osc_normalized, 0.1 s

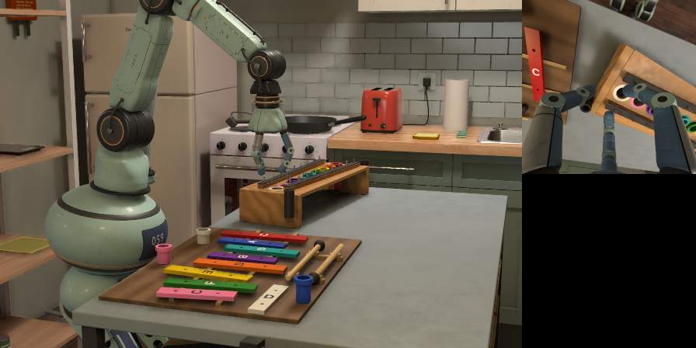R 404 -64 147, 1 1 -100, 21 98 2, 46, tips 0 -31 147, 27 16 147, -27 16 147. Base. Camera 1011 -1837 483, -33 93 -19, 94 33 -1

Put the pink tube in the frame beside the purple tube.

[-0.032, -0.149, -0.016, -0.009, 0.004, -0.018, 0.35, 0.000, 0.000, 0.000, 0.000, 0.000, 0.000, 0.000, 0.000, 0.000, 0.000, 0.000, 0.000]
